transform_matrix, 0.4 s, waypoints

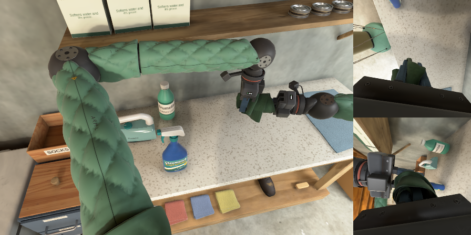R 612 -93 316, 36 92 -14, 36 -27 -89, 6. L 621 -62 293, 1 0 -100, 93 -36 1, 23. Base. Camera 124 222 804, 68 -6 -73, -11 -99 -2
right matrix: 0.860 0.360 0.362 0.612 -0.274 -0.274 0.922 -0.093 0.431 -0.892 -0.137 0.316; gripper: 0.006
left matrix: 0.358 0.934 0.005 0.621 0.934 -0.358 -0.001 -0.062 0.001 0.005 -1.000 0.293; gripper: 0.023
base: 0.000 0.000 0.000

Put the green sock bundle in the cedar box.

right matrix: 0.861 0.359 0.361 0.612 -0.274 -0.272 0.923 -0.091 0.429 -0.893 -0.136 0.316; gripper: 0.021
left matrix: 0.358 0.934 0.007 0.621 0.934 -0.358 -0.001 -0.063 0.001 0.007 -1.000 0.293; gripper: 0.014
